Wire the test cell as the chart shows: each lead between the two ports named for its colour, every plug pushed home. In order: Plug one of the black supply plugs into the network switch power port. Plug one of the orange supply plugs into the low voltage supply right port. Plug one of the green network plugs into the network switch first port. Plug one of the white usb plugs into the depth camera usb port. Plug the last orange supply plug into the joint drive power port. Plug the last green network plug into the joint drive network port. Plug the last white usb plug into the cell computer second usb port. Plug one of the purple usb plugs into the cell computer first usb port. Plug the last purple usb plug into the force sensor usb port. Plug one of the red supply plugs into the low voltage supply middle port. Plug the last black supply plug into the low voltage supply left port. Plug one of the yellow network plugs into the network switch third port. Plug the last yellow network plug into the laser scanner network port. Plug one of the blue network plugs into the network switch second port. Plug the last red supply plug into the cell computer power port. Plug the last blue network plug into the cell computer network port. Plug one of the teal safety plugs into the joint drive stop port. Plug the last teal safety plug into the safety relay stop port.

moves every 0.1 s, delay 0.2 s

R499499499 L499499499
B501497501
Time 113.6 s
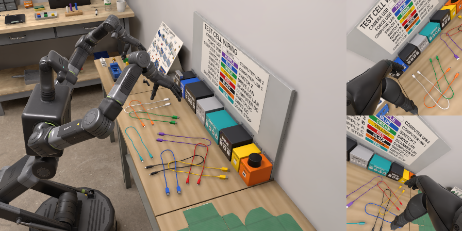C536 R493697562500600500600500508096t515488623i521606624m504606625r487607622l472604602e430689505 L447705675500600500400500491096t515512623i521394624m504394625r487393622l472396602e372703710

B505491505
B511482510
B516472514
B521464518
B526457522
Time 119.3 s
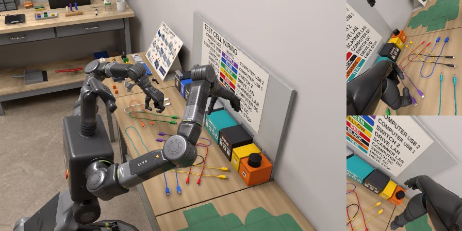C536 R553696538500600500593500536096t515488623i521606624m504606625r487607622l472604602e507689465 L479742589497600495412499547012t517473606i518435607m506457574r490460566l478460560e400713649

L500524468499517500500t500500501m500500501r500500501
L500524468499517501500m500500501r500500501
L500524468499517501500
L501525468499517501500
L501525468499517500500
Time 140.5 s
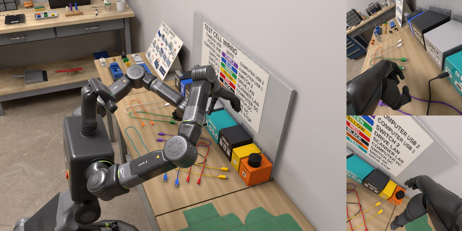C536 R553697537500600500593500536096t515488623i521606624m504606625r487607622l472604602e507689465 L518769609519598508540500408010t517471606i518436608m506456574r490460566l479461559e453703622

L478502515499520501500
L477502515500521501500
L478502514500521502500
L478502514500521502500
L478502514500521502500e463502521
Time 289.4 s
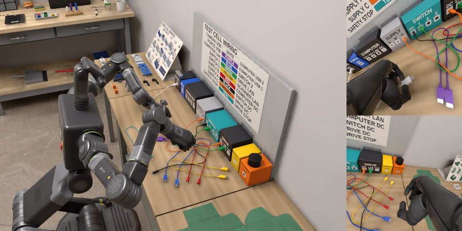C536 R512730519505597526599500483008t518530607i518564608m507543574r490541566l478539560e460713441 L488779622505599491412500452004t518467607i518441608m507455563r490458556l478458551e424717682

L503499515499489500500
L505498522499484499500
L506497526499480499500
L506497528499479498500e498498501
L507497528499479498500
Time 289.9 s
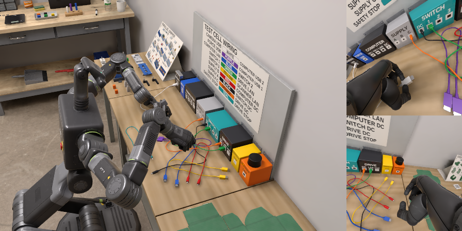C536 R512730519505597526599500483008t518530607i518564608m507543574r490541566l478539560e460713441 L489779628507599490421500438004t518467607i518441608m507455563r490458556l478458551e423718683

L507497528499479498500
L507497528499479499500
L506497528500479498500
L507497527500479498500
L507497527500479498500
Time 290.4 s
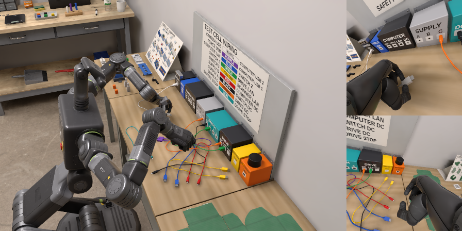C536 R512730519505597526599500483008t518530607i518564608m507543574r490541566l478539560e460713441 L493778642513599492448500414004t518467607i518441608m507455563r490458556l478458551e423718683

L507497527500479498500e504498497
L506497527500479498500
L506497526500480498500
L507498526500480498500
L507498527500479498500
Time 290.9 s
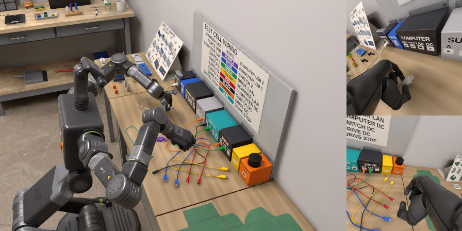C536 R512730519505597526599500483008t518530607i518564608m507543574r490541566l478539560e460712441 L497777655518598497482501402004t518467607i518441608m507455563r490458556l478458551e425719682

L507497527500479498500
L508497527501480498500
L509498526501481498500e510500493
L512501522501485499500
L517505518501490499500
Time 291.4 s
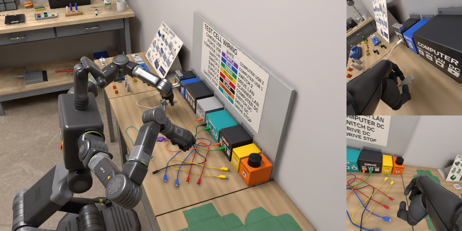C536 R512730519505597526599500483008t518530607i518564608m507543574r490541566l478539560e460712441 L502776669521598504516501401004t518467607i518441608m507455563r490458556l478458551e429720680

L522508513
L524510511
L522509509500500499500
L517508507
L510504504
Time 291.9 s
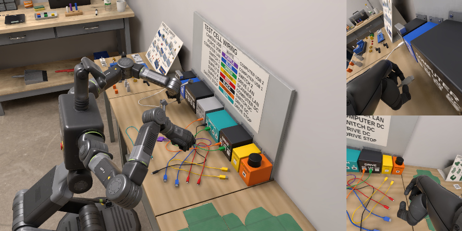C536 R512730519505597526599500483008t518530607i518564608m507543574r490541566l478539560e460713441 L512780676521598508528501404004t518467607i518441608m507455563r490458556l478458551e436723674

L504501502
hold
hold
hold
L500499501499500502500
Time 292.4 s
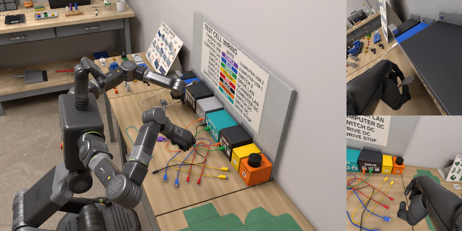C536 R512730519505597526599500483008t518530607i518564608m507543574r490541566l478539560e460713441 L516782678521597508528501404004t518467607i518441608m507455563r490458556l478458551e438724673

L502499502498500505500
L505498502497499508500
L506498503497499508500
L506498502498500506500t501478486r500499500
L505499503499500503500
L504499502
